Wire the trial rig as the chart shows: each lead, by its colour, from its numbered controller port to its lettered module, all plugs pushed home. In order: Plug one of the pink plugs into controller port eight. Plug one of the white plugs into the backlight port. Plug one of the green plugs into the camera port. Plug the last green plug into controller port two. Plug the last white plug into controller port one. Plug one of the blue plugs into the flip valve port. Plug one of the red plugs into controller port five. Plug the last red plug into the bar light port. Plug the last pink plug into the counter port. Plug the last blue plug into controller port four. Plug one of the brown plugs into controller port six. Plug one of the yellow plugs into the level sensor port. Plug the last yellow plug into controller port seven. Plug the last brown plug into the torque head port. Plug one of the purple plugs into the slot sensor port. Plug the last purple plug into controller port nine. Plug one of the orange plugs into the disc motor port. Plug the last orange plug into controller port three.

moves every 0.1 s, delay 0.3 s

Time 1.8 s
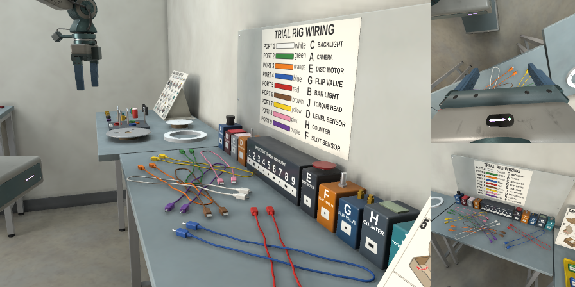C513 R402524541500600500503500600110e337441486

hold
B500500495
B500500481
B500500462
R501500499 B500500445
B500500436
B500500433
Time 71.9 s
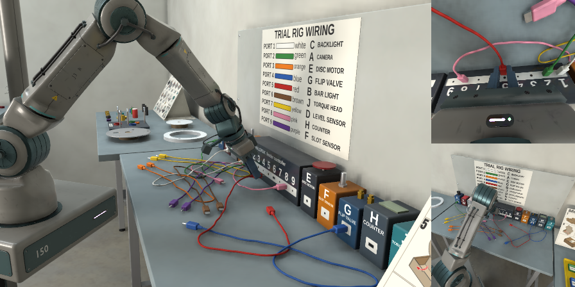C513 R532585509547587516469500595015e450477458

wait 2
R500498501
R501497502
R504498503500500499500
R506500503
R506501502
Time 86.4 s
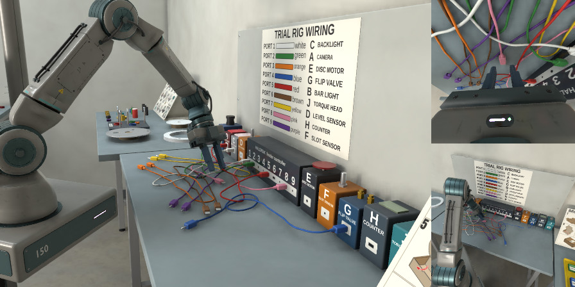C513 R503583517531586460579500561030e438476491

R504506498500501500495
R507513496
R506517496
R502515498
R499511500
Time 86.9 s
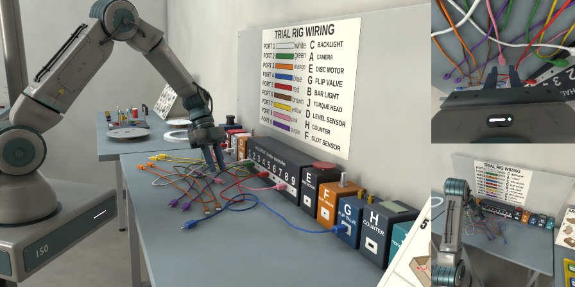C513 R504584517531586460580500561025e438477491

R499508500
R500504500
hold
hold
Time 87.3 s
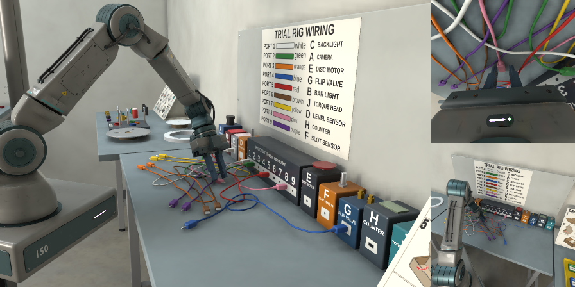C513 R505590516530586460580500560025e441480493

R500500500500500501475
hold
hold
hold
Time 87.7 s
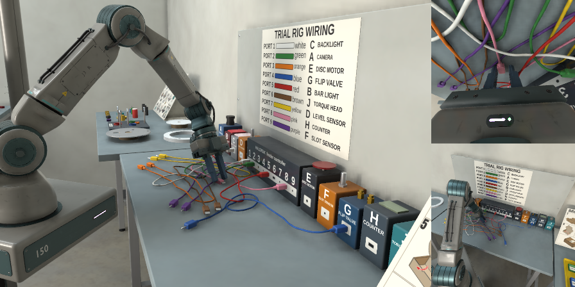C513 R505591516530586460580500561025e441480493

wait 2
R499492499
R498484498
R499475496
R501471492500498500500
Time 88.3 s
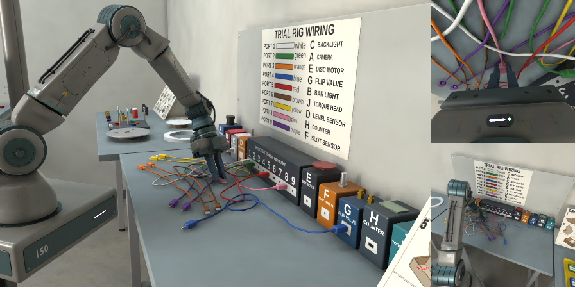C513 R505591516530587460580501560015e442481493

R507473483500495500500
R512479472500491500500
R519489459500488500500
R522496450500485500500
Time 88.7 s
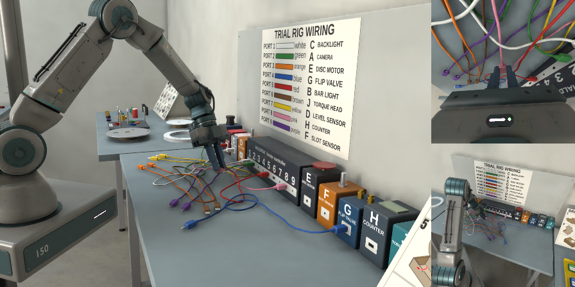C513 R505580514531587461578500562015e438476489

R525500445500484499500
R526500445500483499500
R527500445500482500500
R527500444500482500500
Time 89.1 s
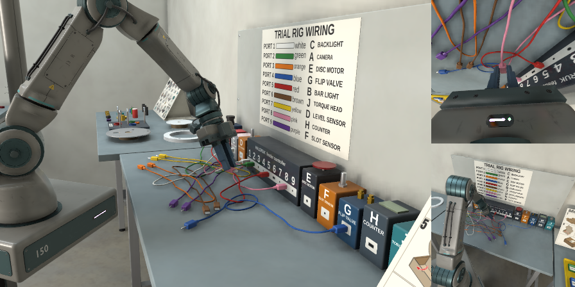C513 R513576496537587467565501576015e435470479

R527500444500483500500
R527500445500483499500
R527500445500483499500
R527500444500482500500
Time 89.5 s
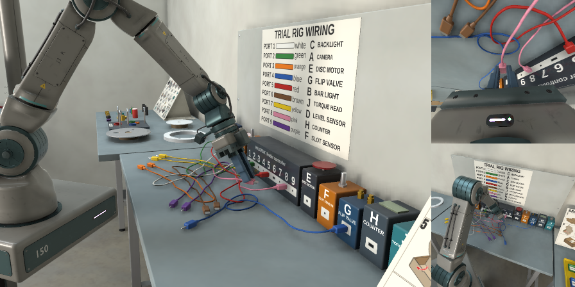C513 R525577473544587478544501590015e435468466

R528500444500482500500e510514437
R528500444500482500500
R528499444500482499500
R527499445500482499500
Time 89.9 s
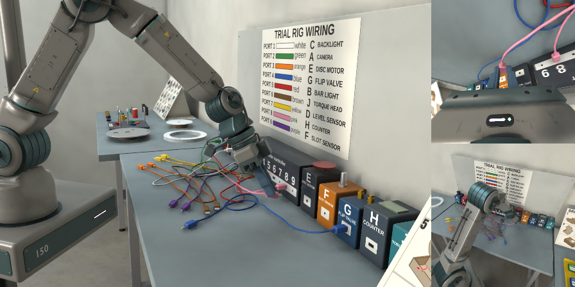C513 R536577450548587489520501598015e439469449

R528500445500482499500
R528501446500483500500
R527504450500484500500
R526508458500485499500
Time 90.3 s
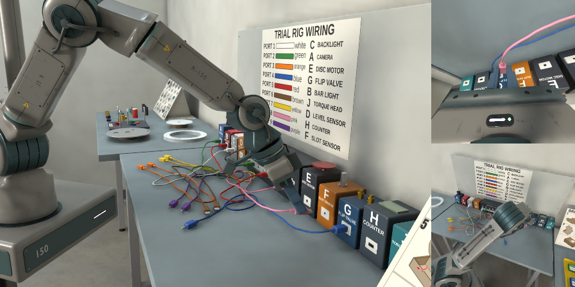C513 R547577426550587502495500600015e442480420

R524512470500489499500
R522514481500493499500
R518511493
R513509500499499500500
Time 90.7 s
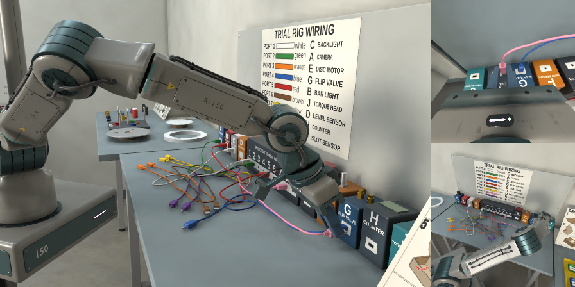C513 R558579407548587514473500596015e445500399

R508504502
R505501501
hold
hold
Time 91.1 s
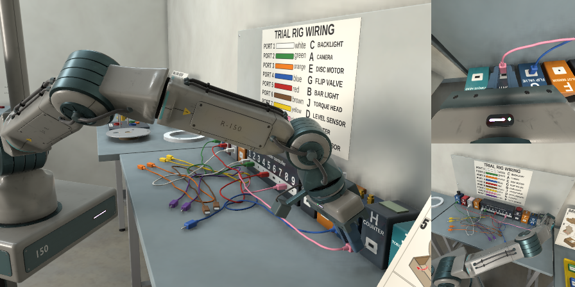C513 R565584404547587515469500595015e451510397

hold
R500500500
hold
hold
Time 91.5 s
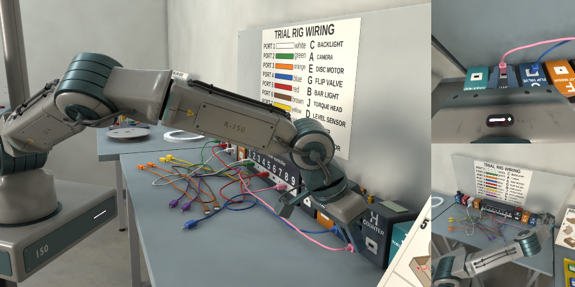C513 R566584404547587515469500595015e453511398

R502499501501499497500
R503499501502499495500
R504501501
R504502502
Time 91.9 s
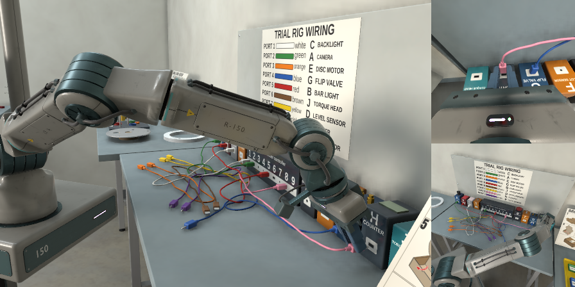C513 R566584404548587515469500595015e453511398

R505503502
R505502502
R509501503
R513499504
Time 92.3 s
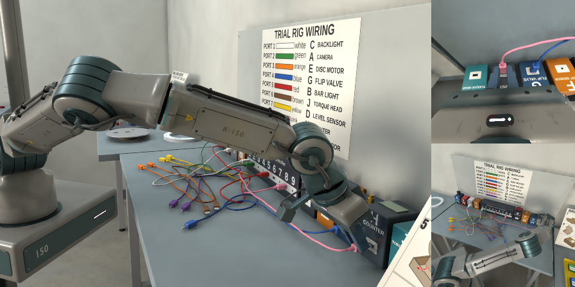C513 R568584405551584517468500595015e452513397

R514499505
R513499504
R511499504
R511499504
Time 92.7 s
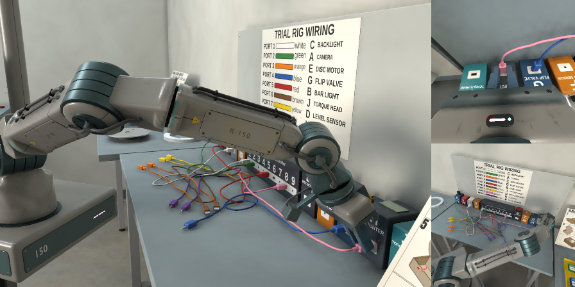C513 R570585405550585517468500595015e455515399

hold
R511499505501500496500
hold
R510499505
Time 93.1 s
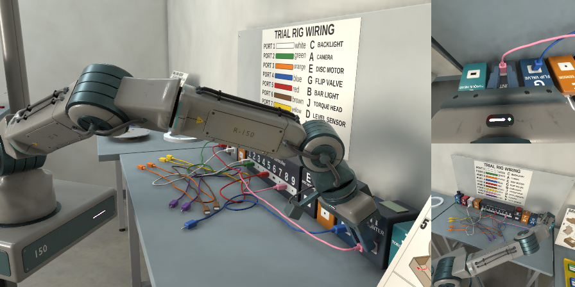C513 R570585405548586517468499595015e457516400

R506499503
R501500502501500496514
R501500502501500497512
R500500500
R499499497e497503495
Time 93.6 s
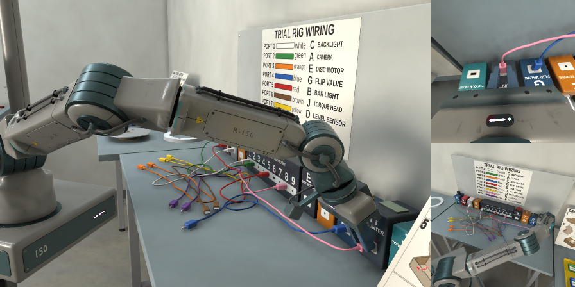C513 R570585405549586517468499595015e456515400

R498499496
R496496496
R494490497500501500500
R489485498500502500500
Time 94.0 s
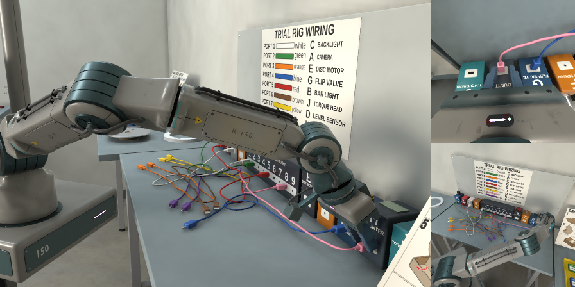C513 R571585406551584518468500595027e455515399

R485482499499504500500
R481484502500509500500
R478488506500515500503
R475495510500522501500
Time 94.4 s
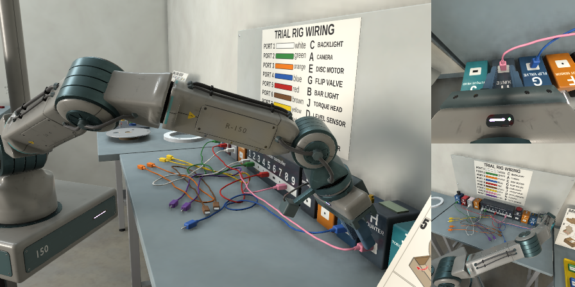C513 R568581405551584517469500595027e452512397

R473499513500527501500
R471502513500530501500
R469502512500531501500
R469501513500532502500e499468562
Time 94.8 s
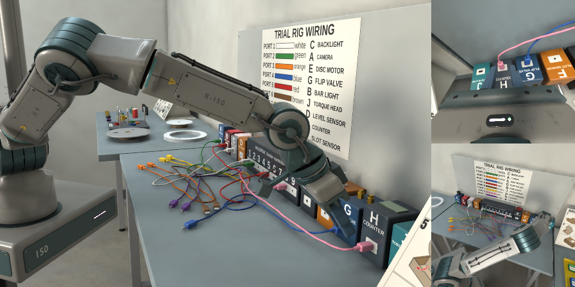C513 R559576406554584506490500599030e445496403

R468501514500533502500
R468501513501533501500
R468501514500532501500
R467501514500532501500
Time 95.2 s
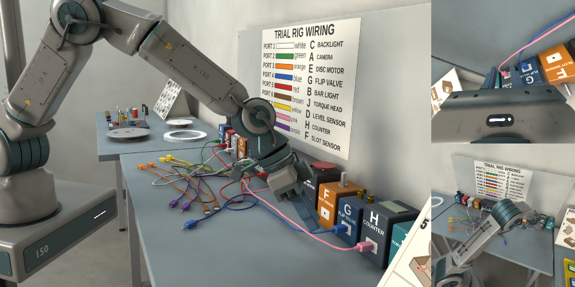C513 R547577412550585483533500594030e443478427

R467502515500532501500
R467502516500532501500
R466503516500532502500
R467502517501532502500e500500515
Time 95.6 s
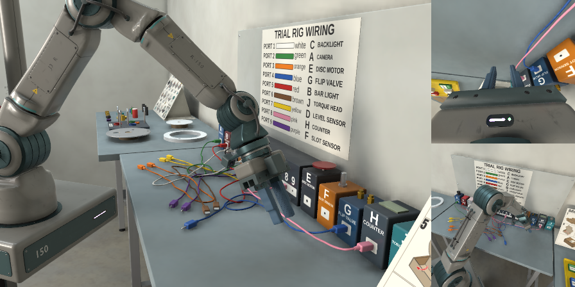C513 R533577418537585463572499569030e442472447

R466502518501532501500e501500511
R466502518501532501500
R466502518501532501500
R466502519501532501500
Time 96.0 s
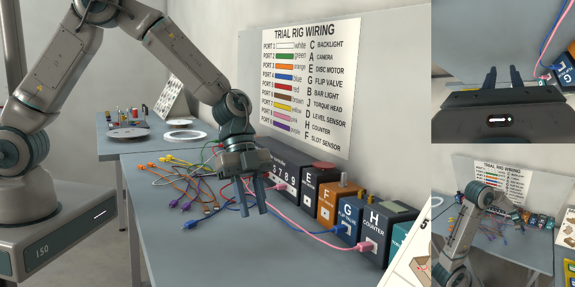C513 R519577424516586451595499530030e441471457

R466502519500532501500
R467502520501531501500
R469502518501530501500
R474504516501525501500
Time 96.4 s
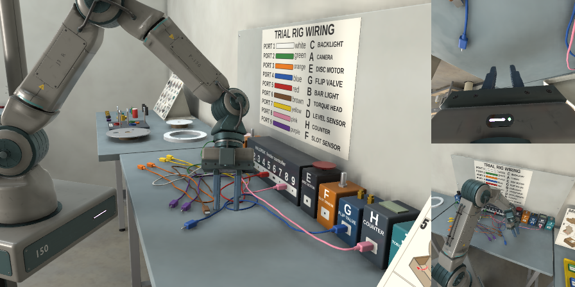C513 R505578432493586450599499484030e441471461

R480507513501519501500
R488509508500512501500
R493510504500507501500
R497509502
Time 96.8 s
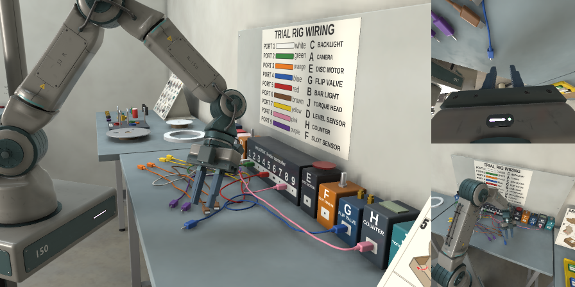C513 R492579439473587458584499445030e440471464

R499506500
R500503500
hold
hold
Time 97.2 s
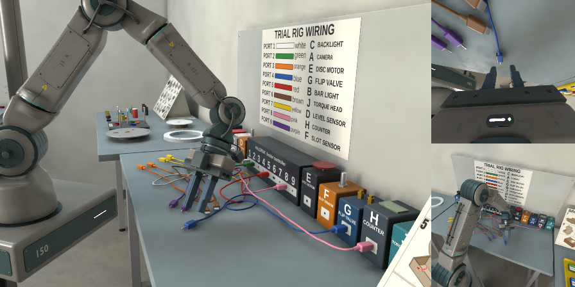C513 R489583442467586462576500435030e442472465

hold
hold
R497509501500501499500
R494517502
R494520501500501500500
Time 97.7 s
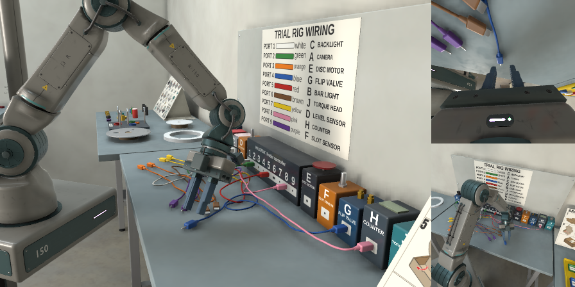C513 R489583442467586462576500435030e443472465

R498517500
R500513500
R500508500
hold
